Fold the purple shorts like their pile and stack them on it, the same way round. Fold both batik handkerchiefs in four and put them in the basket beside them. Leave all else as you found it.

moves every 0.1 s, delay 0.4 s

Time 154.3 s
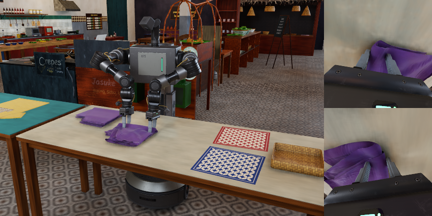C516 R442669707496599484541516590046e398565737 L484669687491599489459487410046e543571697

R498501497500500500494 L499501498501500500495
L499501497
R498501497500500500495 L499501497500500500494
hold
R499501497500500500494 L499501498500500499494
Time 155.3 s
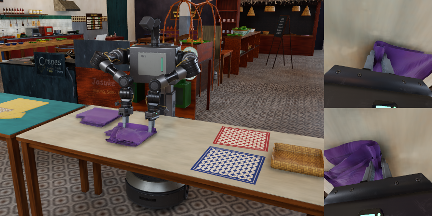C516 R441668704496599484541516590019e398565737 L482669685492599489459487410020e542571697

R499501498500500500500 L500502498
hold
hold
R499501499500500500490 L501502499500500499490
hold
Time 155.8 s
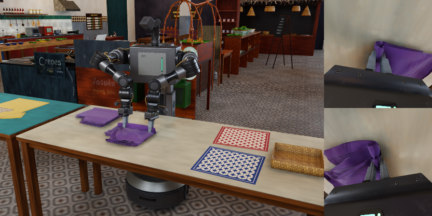C516 R441668704497599485541515590012e398565737 L482668684491599489459486410013e542571697

R499502499500500500495 L501503499501500499495
R500502499500500500495 L501503499501500500495
R500502500500500500495 L502502499500500500495
hold
R499501499
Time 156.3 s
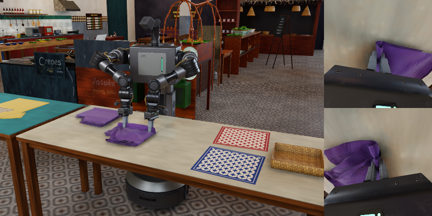C516 R441668703497599484541516590009e398565737 L482668684491599489459487410009e541571697

hold
hold
hold
R499495499 L501496499
R499488499 L501488499
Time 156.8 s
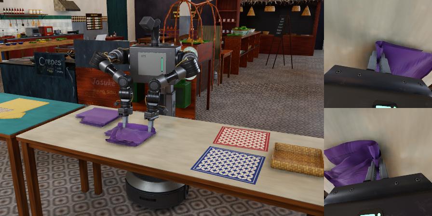C516 R441668703497599484541516590009e398565737 L482668684490599489459486410009e542571697

R499479499 L501479498
R499472499 L500472498499500500500
R499468498 L500468497498500500500
R499469498499501501500e499475504 L499469497
R499470497e501475504 L498469497499499500500
R498470496 L498469496498500501500
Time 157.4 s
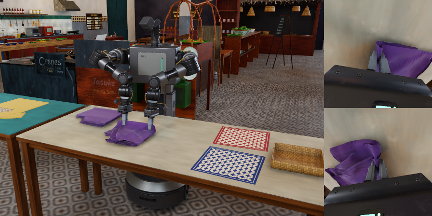C516 R440660703497599484541516590008e396560738 L482661683491599489459486410008e543566697

R498470496 L498469496498500501500
R498469496499500500500 L497469495
R497469494498500501500 L496469494498500501500
R495470493497500502500 L495470493497500502500e503480504
R495471491497500503500 L495470492496500502500e501479505
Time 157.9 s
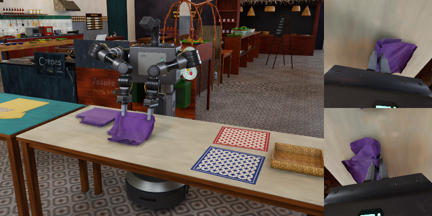C516 R439645701496599483542517589008e396548740 L481645681490598486459483410008e544556698

R494470491496500503500 L494470491496500502500e500480505
R493471491496500502500 L493471490496500502500e500483505
R492471491496500502500 L492471490496500503500e499484505
R491471491497500503500 L491470491496499503500
R491470492497500503500 L492470492496499503500
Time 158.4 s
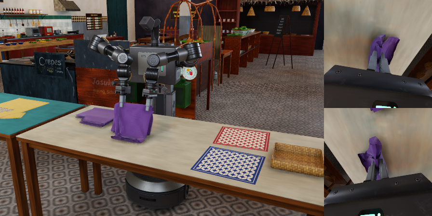C516 R437629697493597478541523588008e396538744 L478629677487597481460477411008e545545700

R492470494496500502500e500479510 L492471495496500502500
R491470496496501502500 L491470497496500502500e495477509
R488471500496500502500 L488470499496500502500e492473512
R485473503497500502500 L485472501496500502500e490477511
R483474504497500502500 L483474504497500501500
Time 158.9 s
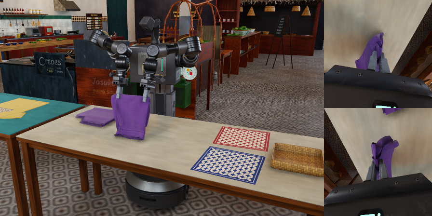C516 R433614692489595472540530587008e395528748 L474614673483595475462470413008e544537703

R482476504497500501500 L483476505497500501500
R485481504498500501500e490487514 L486481504497500501500
R490487504e496488511 L490486503
R496493503499500501500e499492507 L495493502
R499497501e499497503 L499497501
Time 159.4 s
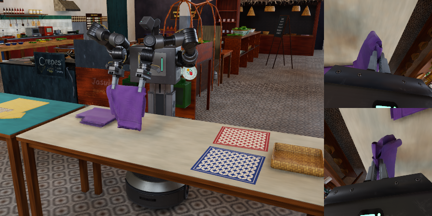C516 R425600693487593466539536585008e391519755 L466600673481593469463464414008e539526708

Re500499501
hold
hold
hold
hold
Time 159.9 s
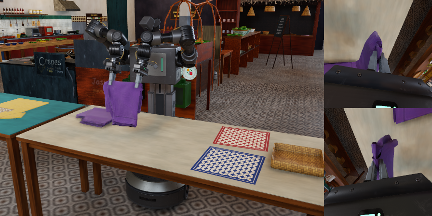C516 R423597694486593465539537584008e389516758 L464597674480593468463463415008e536524709

hold
hold
hold
hold
hold
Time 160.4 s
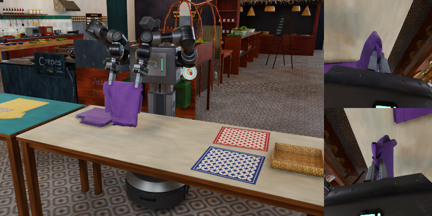C516 R423597694486593465539537584008e389516758 L464597674480593468463463415008e536525709

hold
hold
hold
hold
hold
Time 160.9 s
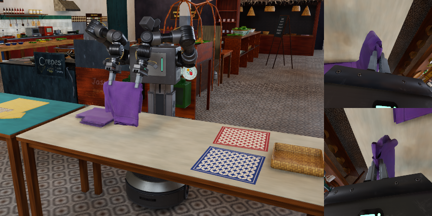C516 R423597694486593465539537584008e389516758 L464597674480593468463463415008e536525709

hold
hold
hold
hold
hold
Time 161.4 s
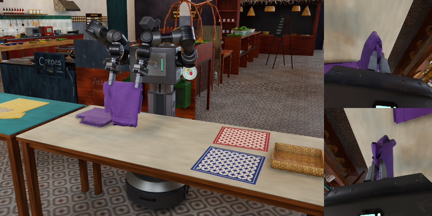C516 R423597694486593465539537584008e389516758 L464597674480593468463463415008e536525709

hold
hold
hold
hold
B499500496
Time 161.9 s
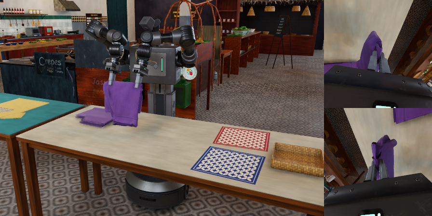C516 R423597694486593465539537584008e389516758 L464597674480593468463463415008e536525709

B494500483
R499499501 B487500465
L498498503 B481501448
R497498505 L497497505 B478501439
R497498505 B477501436
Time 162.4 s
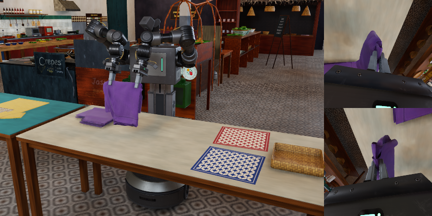C516 R421597696485593466540537584008e389516761 L461597675480593469461463415008e535525709

R500499502500501500500 L500499501 B478501441
B482501450
B488501467
L502500497 B494500484
R501501496 L502500497
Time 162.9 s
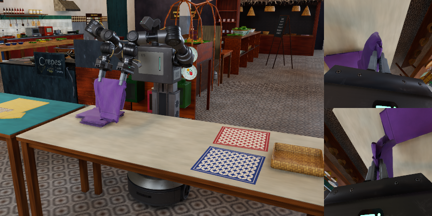C516 R397597726478593469558537573008e381516796 L433597697474593473444463426008e512525713

L502500497
hold
hold
hold
hold
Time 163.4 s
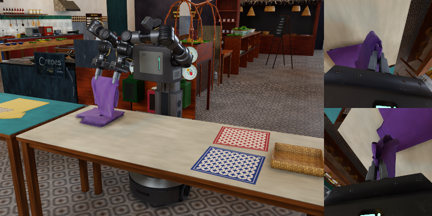C516 R393597734476593471562537569008e381516805 L426597703472593475440463429008e506525715

hold
hold
hold
hold
hold
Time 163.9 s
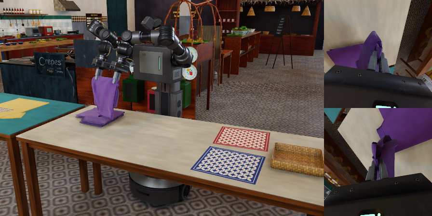C516 R393597734476593471562537569008e381516805 L427597703472593475440463429008e506525715

hold
hold
hold
hold
hold
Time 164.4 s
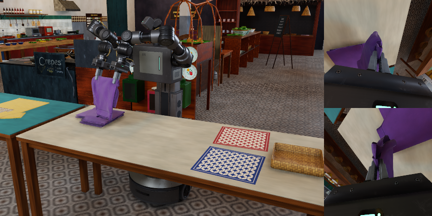C516 R393597734476593471562537569008e381516805 L427597703472593475440463429008e506525715

hold
hold
hold
hold
hold
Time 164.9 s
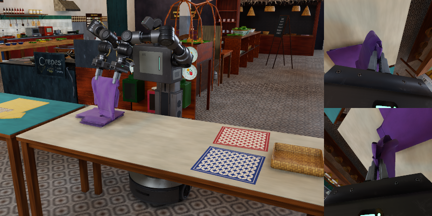C516 R393597734476593471562537569008e381516805 L427597703472593475440463429008e506525715

hold
hold
hold
hold
hold
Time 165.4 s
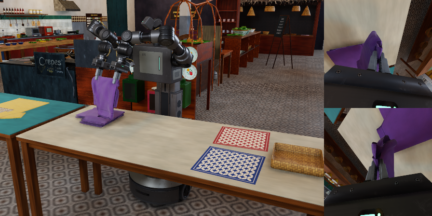C516 R393597734476593471562537569008e381516805 L427597703472593475440463429008e506525715

hold
hold
hold
hold
hold
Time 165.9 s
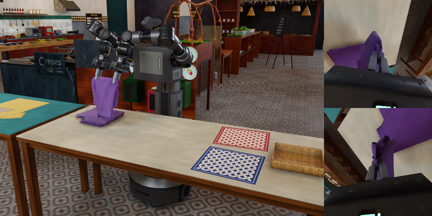C516 R393597734476593471562537569008e381516805 L427597703472593475440463429008e506525715

hold
hold
hold
hold
hold
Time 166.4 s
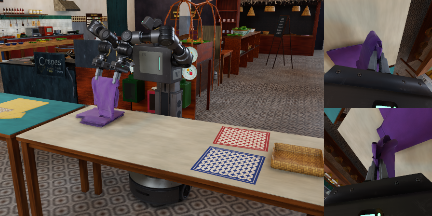C516 R393597734476593471562537569008e381516805 L427597703472593475440463429008e506525715

hold
hold
hold
hold
R495499498499499501500 L497499500499499501500
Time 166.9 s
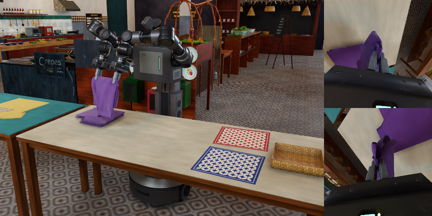C516 R393597734476593471562537569008e381516805 L427597703472593475440463429008e506525715

R490499496499497502500 L492499499499498501500
R483499494499496502500 L487499499498496502500
R479499492498495503500 L484499499497495503500
R477499490497494503500 L483498498497495503500
R478498490497494503500 L484498498498495503500
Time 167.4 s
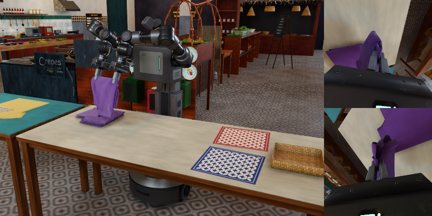C516 R391597733476592470560539570008e380516805 L425597703471592474441462429008e505525716

R478498491498494503500 L484498498498495503500
R479498490498494504500 L484499498497495504500
R478498490497494504500 L484499497497494504500
R478498491497494503500 L484499498497494503500
R478498491497494503500 L484498498497495503500
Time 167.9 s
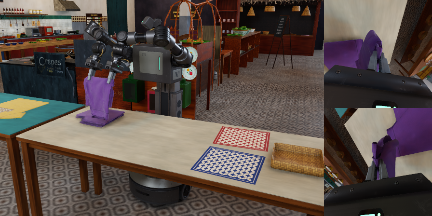C516 R380596728475590465551543574008e375519808 L417596702470590468450457425008e498526719

R478498491497494504500e494503504 L484498498497495503500
R478498490498494504500e495503503 L484498498497494504500
R479498490498494503500e495503503 L485498498498494503500
R483499493498496502500 L488498498498496503500
R488499496498497502500 L491499499498497502500
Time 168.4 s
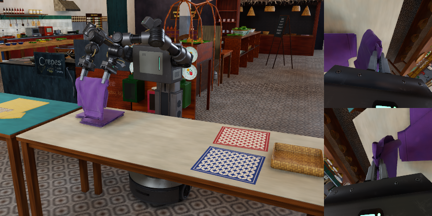C516 R369596723474587458540549577008e371521810 L408596700469587461459451423008e490528723

R494499498
hold
hold
hold
hold
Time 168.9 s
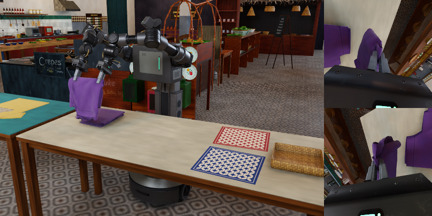C516 R361596719474585454533553578008e369523811 L402596700469584457467447422008e484529727

hold
hold
hold
hold
hold
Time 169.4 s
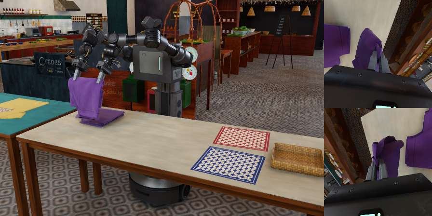C516 R361596719474585454533553578008e369523811 L402596700468584457467447422008e484529727

R501500506 L502499506
R503501512 L504500512
R505503519 L506502519
R507505524 L507505523
R507507525 L507507524e501496502
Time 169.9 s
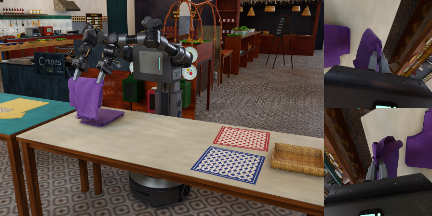C516 R361596720474585454533553578008e369523811 L403596700468584457467447422008e485529727

R507509524 L507509523e500493505
R506512522 L507512522e499492507
R506515522 L507515522e497497505
R506516521 L506516521e496502503
R505517520 L506516520e495505501
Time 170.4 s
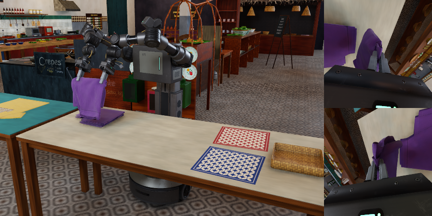C516 R364599731474585453533553578008e364522819 L406599711468584456467447422008e485527728

R505517520501500500500 L506517519501500500500e494506501
R505517519 L506517519
R505518519501500500500 L506517519
R505519520501500500500 L506518519
R505519520 L505518519501500499500
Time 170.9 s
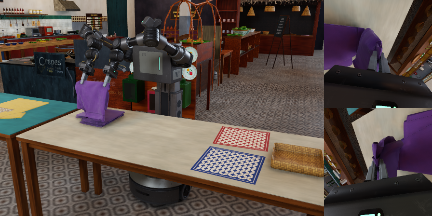C516 R367607741474585454533553578008e359525824 L408607722468584457467448422008e483528729

R505519519502500500500e496505503 L505519519
R505518518e497505502 L505518518501500499500
R506518518502500499500e496507502 L506519518501500499500
R505519518 L506518518502500500500
R505519518e492515502 L506519518502500500500
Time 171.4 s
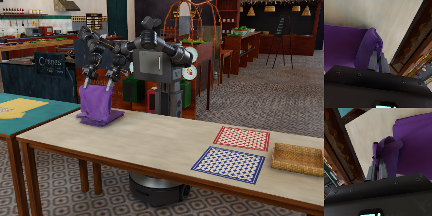C516 R369617751475586455533551579008e356529826 L411617732469585458466449421008e478532731

R505519518501500500500e489521503 L505519517
R505520518502500500500e491518502 L505519517501501499500
R505520518502500499500 L505520518502501499500
R505519517502500499500 L506520518502500499500
R505520518502500499500 L506520518502500499500
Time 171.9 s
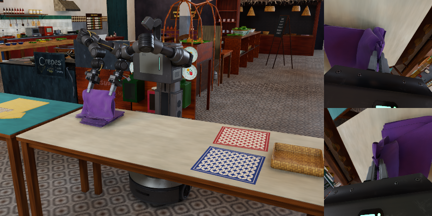C516 R372627760476587457534549580008e352535828 L414627741470587460466451420008e474538733

R505520518503500500500 L506520518502500499500
R505520517503500500500 L505520517502500499500e491511507
R505520516502500499500e495518500 L505520517502500499500
R505520517502500499500e492524503 L506519516502500499500
R505521518502500499500 L506520517502500499500
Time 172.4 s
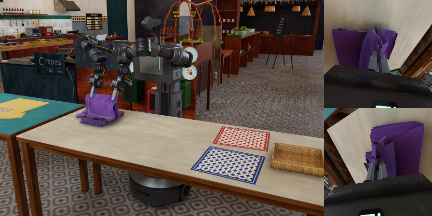C516 R375637770477589460535546582008e349542828 L416637750471588463464455418008e469545735

R505520518502500499500 L505520517502500499500
R505520517502500499500 L506520517502501499500
R506519517 L506519517
R506519517 L506518516
R504515514 L505515513
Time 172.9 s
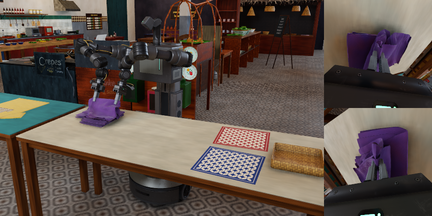C516 R377648778479591464536542583008e346552829 L419648759473590467463458417008e464552739

R503511510 L503510509
L502505505
R501502502
hold
hold
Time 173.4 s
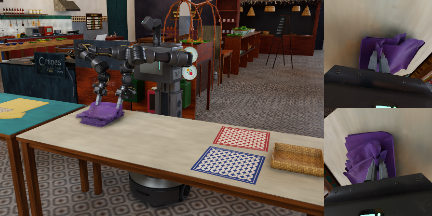C516 R380656786479591464536541584008e345560829 L421656766473591468463459417008e460559743

hold
R498495497 L499495498
R497488494 L498489494
R496481491 L496481491
R495477489 L496477489
R495475487 L495475487
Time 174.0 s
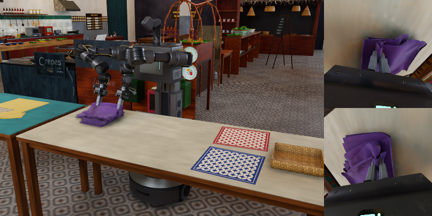C516 R380657786479591464536541584008e345560829 L421656766473591468463459417008e460558744

R494475487 L495475487e509479494
R494476487 L494475486
R494475486e505477503 L494476486
R494476486 L494476486
R494476485 L495476485
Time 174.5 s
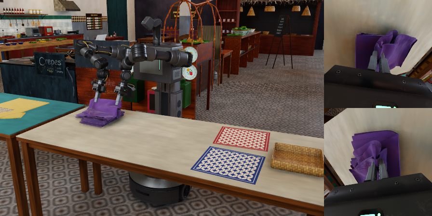C516 R378646781479591465536541584008e346550831 L419646761473591468462459417008e464550740

R494476485 L495476485e511478497
R493476485 L494476484e511473501
R493477485 L494477485e511476500
R494476484 L494477484e511482497
R494477484 L495477484
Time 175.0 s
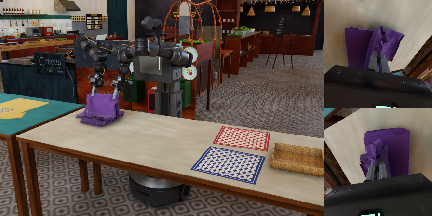C516 R374634773479591465536541584008e348541832 L416634754473591468463459417008e470540736

R494477483 L494477483
R494479484 L494478483
R494478483 L494478482
R493479483 L494479482
R493479481 L494479481
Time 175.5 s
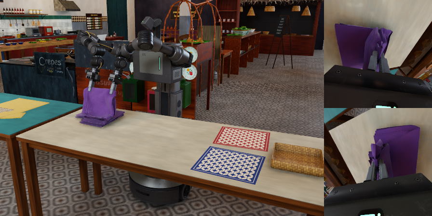C516 R371622765479591465536541584008e351534833 L413622746473591468462460417008e475531735

R493480480 L493480481
R492481480 L493481480
R492483479e509491490 L492483479
R492484479e510491488 L492484478
R491485478 L492484477
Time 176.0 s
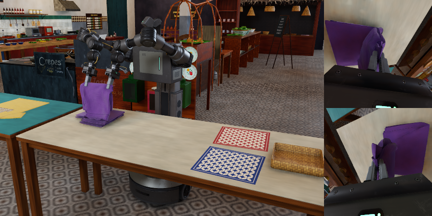C516 R368611756479591465536541584008e354529830 L409611736473591468462460417008e480527734

R491485477 L492485476
R491487477 L492487477
R491488477 L491488477e499497504
R492491481 L493490481
R494493487 L495493487
